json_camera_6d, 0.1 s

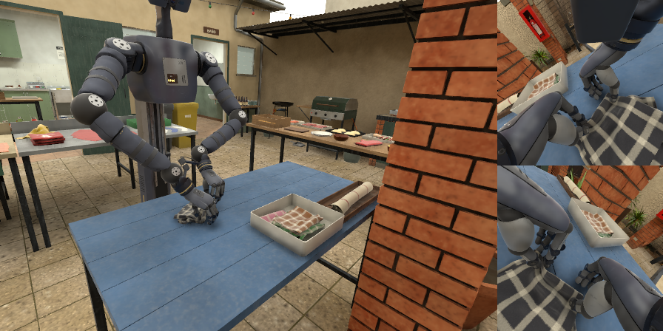R -168 201 967, -3 90 43, 100 5 -4, 29, tips 15 25 125, 21 68 125, 4 69 126, -12 69 122, -28 72 109. L -157 153 1047, -4 99 13, -75 -12 66, 0, tips 16 -36 125, 21 -50 126, 9 -51 127, -13 -47 121, -27 -49 109. Base. Camera 529, 4 -95 -32
{"right": {"position": [-0.168, 0.201, 0.967], "rotation": [0.062, -0.430, 0.901, 0.998, 0.052, -0.044], "gripper": 0.029, "thumb": [0.015, 0.025, 0.125], "index": [0.021, 0.068, 0.125], "middle": [0.004, 0.069, 0.126], "ring": [-0.012, 0.069, 0.122], "little": [-0.028, 0.072, 0.109]}, "left": {"position": [-0.157, 0.153, 1.047], "rotation": [-0.666, 0.068, -0.743, -0.745, -0.116, 0.657], "gripper": 0.000, "thumb": [0.016, -0.036, 0.125], "index": [0.021, -0.050, 0.126], "middle": [0.009, -0.051, 0.127], "ring": [-0.013, -0.047, 0.121], "little": [-0.027, -0.049, 0.109]}, "base": [0.000, 0.000, 0.000]}

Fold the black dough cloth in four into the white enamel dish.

{"right": {"position": [-0.168, 0.203, 0.968], "rotation": [0.062, -0.430, 0.901, 0.998, 0.052, -0.044], "gripper": 0.029, "thumb": [0.015, 0.025, 0.125], "index": [0.021, 0.069, 0.125], "middle": [0.004, 0.069, 0.126], "ring": [-0.013, 0.069, 0.122], "little": [-0.028, 0.072, 0.109]}, "left": {"position": [-0.157, 0.153, 1.047], "rotation": [-0.666, 0.067, -0.743, -0.745, -0.116, 0.657], "gripper": 0.000, "thumb": [0.021, -0.078, 0.101], "index": [0.018, -0.027, 0.114], "middle": [0.005, -0.037, 0.119], "ring": [-0.013, -0.047, 0.122], "little": [-0.027, -0.049, 0.109]}, "base": [0.000, 0.000, 0.000]}
